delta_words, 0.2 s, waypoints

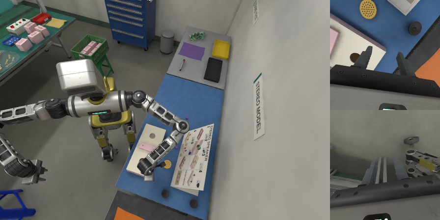R -608 979 150, 0 100 0, -19 0 98, 40. L 3 1001 171, 18 98 1, 4 0 -100, 62. Base. Camera 1932, 7 84 53, 100 -8 0

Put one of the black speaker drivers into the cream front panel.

R right 0 L right 4 down 3 near 4 ccw 1 tipleft 1 B500500500
